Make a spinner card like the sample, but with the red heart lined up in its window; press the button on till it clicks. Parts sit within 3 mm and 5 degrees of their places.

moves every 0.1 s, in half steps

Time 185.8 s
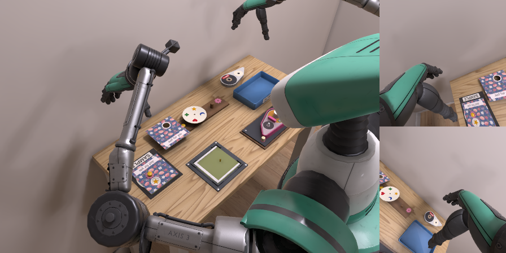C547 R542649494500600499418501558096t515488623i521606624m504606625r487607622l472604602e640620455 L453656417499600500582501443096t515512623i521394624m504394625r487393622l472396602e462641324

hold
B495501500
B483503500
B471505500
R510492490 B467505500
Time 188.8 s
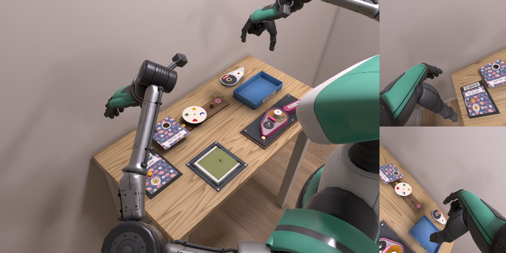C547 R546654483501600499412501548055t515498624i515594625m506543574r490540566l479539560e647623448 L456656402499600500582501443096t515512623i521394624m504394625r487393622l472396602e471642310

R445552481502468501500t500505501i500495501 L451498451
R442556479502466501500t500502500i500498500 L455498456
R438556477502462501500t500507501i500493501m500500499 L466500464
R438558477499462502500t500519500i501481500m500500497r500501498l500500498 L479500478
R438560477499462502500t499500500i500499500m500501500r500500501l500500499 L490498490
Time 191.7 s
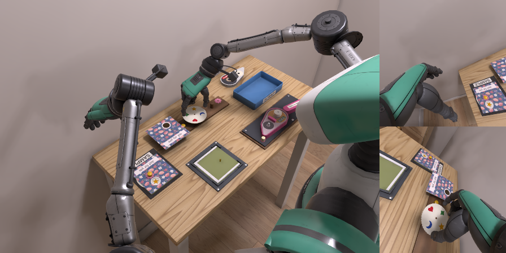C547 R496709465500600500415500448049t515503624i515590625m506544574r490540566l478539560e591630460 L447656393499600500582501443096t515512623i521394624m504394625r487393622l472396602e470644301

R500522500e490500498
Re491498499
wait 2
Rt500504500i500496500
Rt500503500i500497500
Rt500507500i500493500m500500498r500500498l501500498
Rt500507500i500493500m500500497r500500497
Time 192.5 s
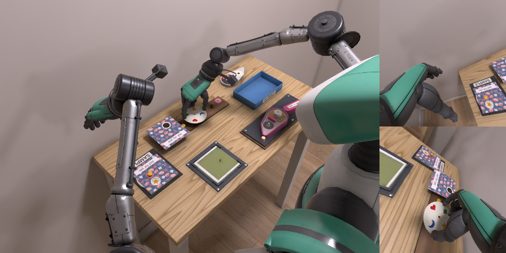C547 R496712465500600500415500448044t515506624i515588625m506544574r490540566l479539559e589629459 L447656393499600500582501443096t515512623i521394624m504394625r487393622l472396602e470644301

Rm500500497l501500497
Rt500506500m500500497r500500497
Rm500500497r500500497l500500498
Rm500500497l500500498
Rm500500497r500501497l500501498
hold
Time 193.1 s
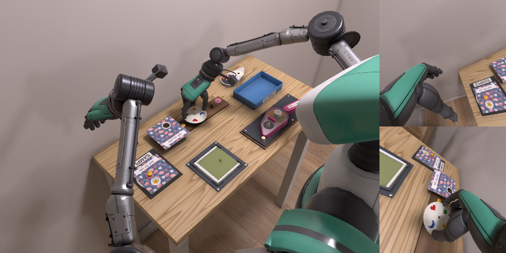C547 R496712465500600500415500448044t515506624i515587625m506544568r490540560l479540555e589629459 L447656393499600500582501443096t515512623i521394624m504394625r487393622l472396602e470644301

hold
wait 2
R500498500
R500496500
R501490498
R501486498
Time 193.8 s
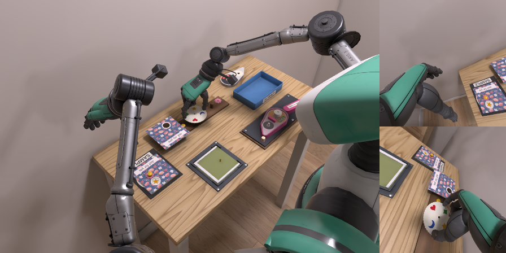C547 R496711465500600500415500448044t515506624i515587625m506544567r490541560l479540554e589629459 L447656393499600500582501443096t515512623i521394624m504394625r487393622l472396602e470644301

hold
R500496500
hold
R500498500
hold
R502490501500504500500
R503484499500510500500
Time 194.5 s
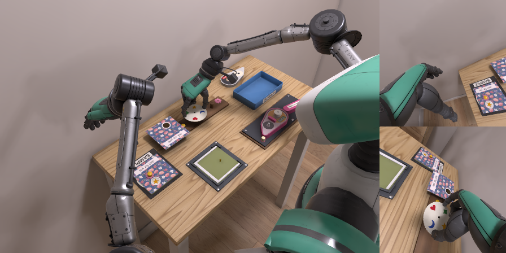C547 R497709465500600500414500449044t515506624i515587625m506544567r490541560l479540554e590628459 L447656393499600500582501443096t515512623i521394624m504394625r487393622l472396602e470644301

R506484499500524500500
R508488498500540500500
R512490496500556500500
R513490495500562500500e513432482
R511490495500550500500e500438478 L501500498
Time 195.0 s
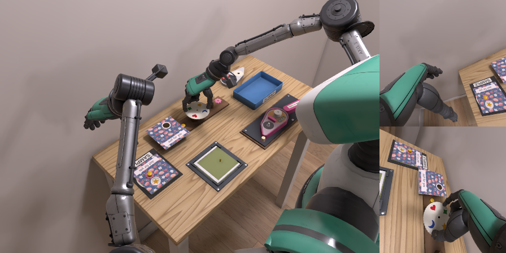C547 R499706464500600501401500487044t515506624i515587625m506544567r490541560l479540554e595616457 L447656393499600500582501443096t515512623i521394624m504394625r487393622l472396602e470644301

R508494496500534500500
R508496496500528500500
R508498496500526500500
R508496498500526500500e478460472
R509496497499526497500e493478485
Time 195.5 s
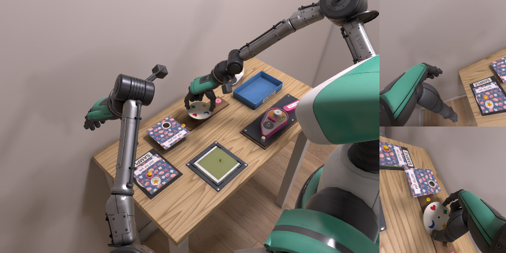C547 R502705464500600501401499515044t515506624i515587625m506544567r490541560l479540554e589602450 L447656393499600500582501443096t515512623i521394624m504394625r487393622l472396602e470644301

R511496495498524499500e500488493
R511498495500524500500e503492495
R509498494500526500500e514502505
R508498496500526500500e525516517
R511498498500526500500e531524522
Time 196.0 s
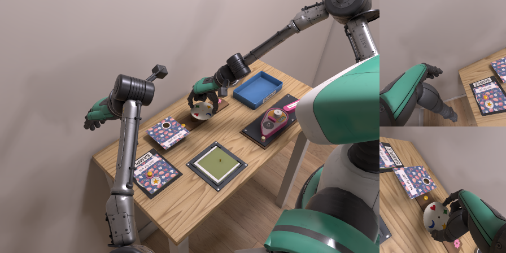C547 R504705462501600500407500537044t515506624i515587625m506544567r490541560l479540554e592602450 L447656393499600500582501443096t515512623i521394624m504394625r487393622l472396602e470644300

R522498493500540500500e541538528
R531498487500556500500e537544528
R535496485502564501500e519526515
R536500483500568500500e500522510
R538502480500568500500e488518506
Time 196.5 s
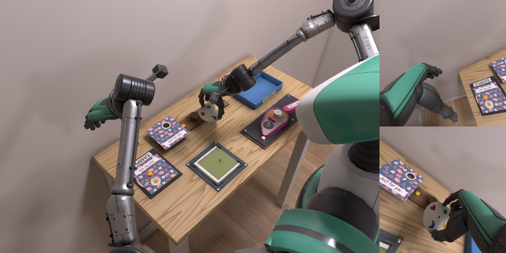C547 R512704459500600500436500577044t515506624i515587625m506544567r490541560l479540554e599610456 L447656393499600500582501443096t515512623i521394624m504394625r487393622l472396602e470644301

R542506478499566497500
R544510475499564497500
R547514471498562499500
R549518471498560499500
R552520470499560497500
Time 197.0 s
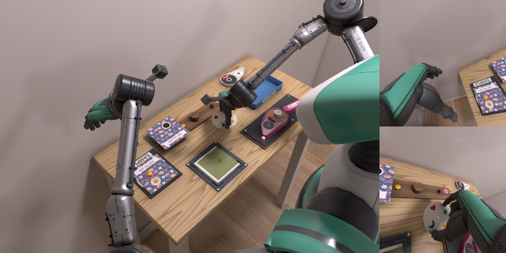C547 R524707453500600500489500599044t515506624i515587625m506544567r490541560l479540554e592611455 L447656393499600500582501443096t515512623i521394624m504394625r487393622l472396602e470644300

R551522472499554497500
R545518473498546499500e490528508
R534514479497536498500e499532512
R522510489498524499500e498518506
R512506494498512499500e496504499
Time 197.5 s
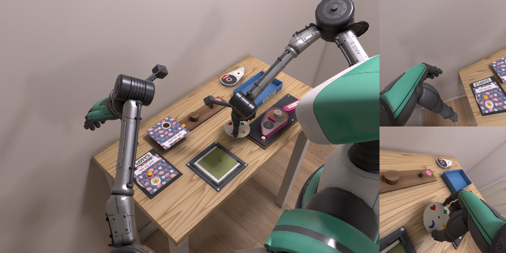C547 R534711447501600500527500596044t515506624i515587625m506544567r490541560l479540554e589617456 L447656393499600500582501443096t515512623i521394624m504394625r487393622l472396602e470644300

Re497502501 Le499494497
hold
hold
hold
hold
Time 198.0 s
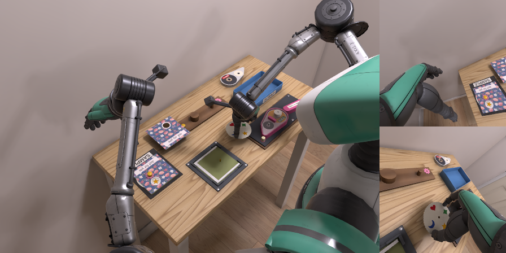C547 R535711447501600499529500596044t515506624i515587625m506544567r490541560l479540554e589617456 L447656393499600500582501443096t515512623i521394624m504394625r487393622l472396602e470643300

B499502500
B499511500
B498524500
B497536500
B496545500
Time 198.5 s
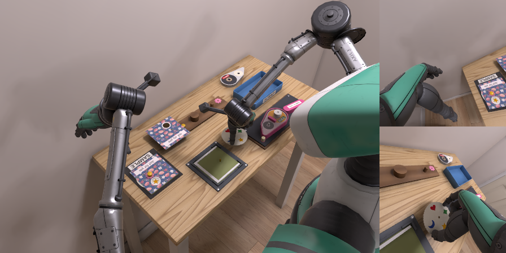C547 R529711437501600499529501596044t515506624i515587625m506544567r490541560l479540554e585617449 L442656383499600500582501443096t515512623i521394624m504394625r487393622l472396602e465643292

R496496492503500499500 B496549500
B496547499
B496541499
B497532499
B499519500
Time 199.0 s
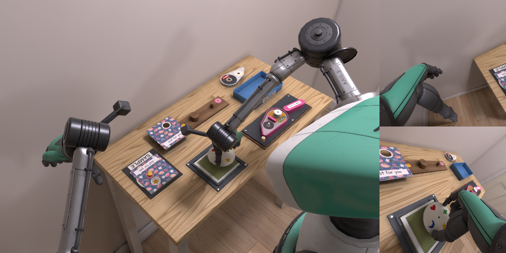C547 R518711417502600500529499596044t515506624i515587625m506544567r490541560l479540554e573617428 L430656363499600501582501442096t515512623i521394624m504394625r487393622l472396602e453643272

hold
hold
R504502508
hold
hold
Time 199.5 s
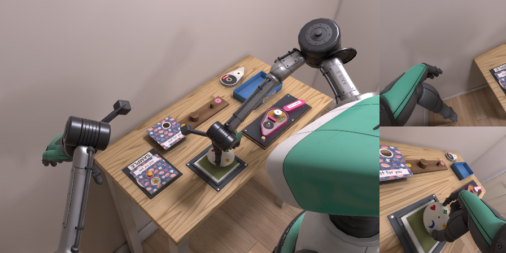C547 R518711418501600500529500596044t515506624i515587625m506544567r490541560l479540554e572617427 L430656364499600500582501442096t515512623i521394624m504394625r487393622l472396602e452643271

hold
hold
hold
R502506501
R503512499
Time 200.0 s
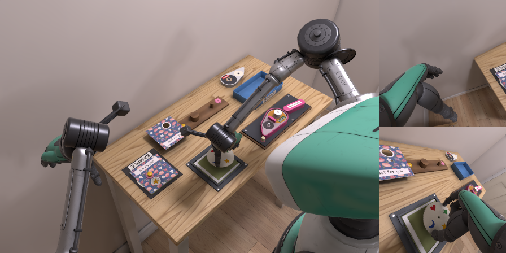C547 R518712418501600500529500596044t515506624i515587625m506544567r490541560l479540554e572617427 L430656364499600500582501442096t515512623i521394624m504394625r487393622l472396602e452643271

R501514498501500503500
R501514498
R502514501
R502514501
R500514500
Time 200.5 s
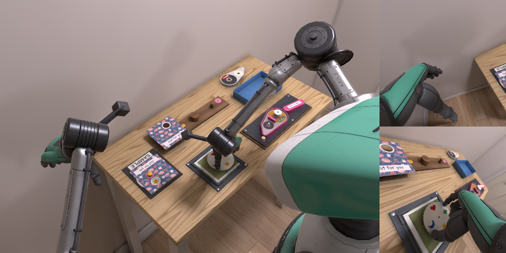C547 R518716418500600500529500596044t515506624i515587625m506544567r490541560l479540554e571619427 L430656364499600500582501442096t515512623i521394624m504394625r487393622l472396602e452643271

R500514500
R500510500
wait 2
Rm500500499r500501499l500501499
Rt501504500i501496500m500500501r500500501l500500501
Rt501500500i500500501m500500505r500499503l500500503
Rt500498500i500502500m500500506r500497504l501498505
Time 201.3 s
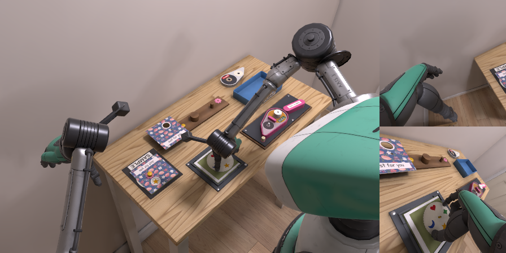C547 R518718418500600500529500596044t515506624i515587625m506543568r490541561l478540555e570620427 L430656364499600500582501442096t515512623i521394624m504394625r487393622l472396602e452643271

Rt500497500i500503500m500500506r500498503
Rr500500502
R500498500t500497500i500503500l500500502
R501488498r500501501
R501476498t500499500i500501500r500501502l500500501
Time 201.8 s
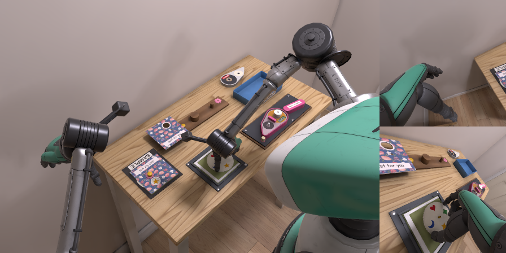C547 R518717418500600500529500596049t515503624i515591625m506543574r490540564l479539560e570619427 L430656364499600500582501442096t515512623i521394624m504394625r487393622l472396602e452643271

R500472500i500499500
R500474500t500501500
R500482500
hold
hold
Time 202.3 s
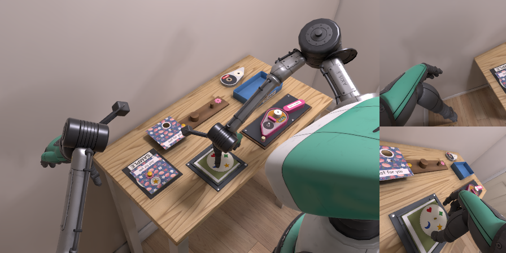C547 R518712418500600500529500596048t515504624i515590625m506543574r490540566l479539560e572617427 L430656364499600500582501442096t515512623i521394624m504394625r487393622l472396602e452643271

hold
hold
hold
R498500499
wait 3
R494494505500496500500t500506500i500495500
R483488510500490500500
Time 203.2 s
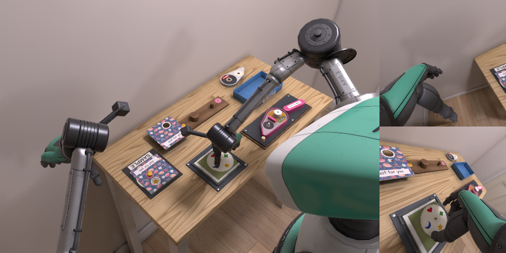C547 R517711418500600500528500596047t515504624i515589625m506543574r490540566l479539560e572617427 L430656364499600500582501442096t515512623i521394624m504394625r487393622l472396602e452643271

R469480520500480500500i500495500
R456476525500472500500t500504500i500495500m500500499r500500499l500500499
R446474533500466500500t500501500i500499500m500500501r499500500
R439476538502462501500m500500501
R445484535502466501500m500500501r500500501
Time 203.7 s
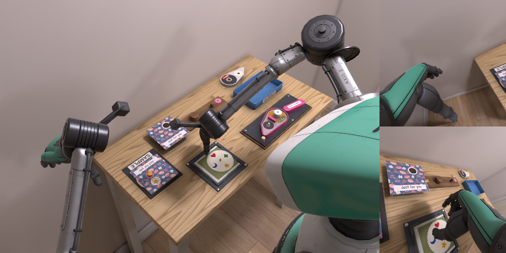C547 R505706425500600500502500600038t515510624i515584625m506543575r490540566l479539559e573614426 L430656364499600500582501442096t515512623i521394624m504394625r487393622l472396602e452643271

R457492527502472501500
R470496518502480501500
R479498512500486500500l500500501
R475500515500484500500
R466500521499478502500
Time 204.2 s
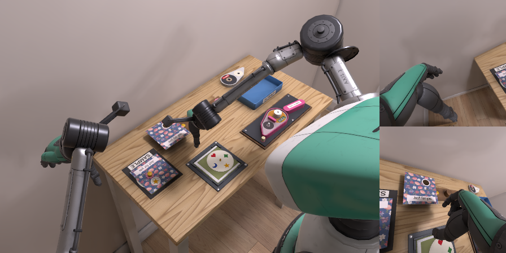C547 R496705431501600500482500598039t515510624i515584625m506543575r490540566l478539560e572614426 L430656364499600500582501442096t515512623i521394624m504394625r487393622l472396602e452643271

R452502530501470503500
R441504537502464501500
R441504537502462501500
R447504531500466500500
R461504524502476501500
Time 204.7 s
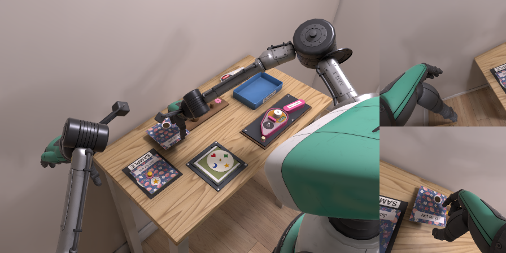C547 R481706439501600500453500588039t515510624i515584625m506543575r490540566l478539560e568617426 L430656364499600500582501442096t515512623i521394624m504394625r487393622l472396602e452643271

R475502515501484503500
R488500506
hold
hold
hold
R503508499
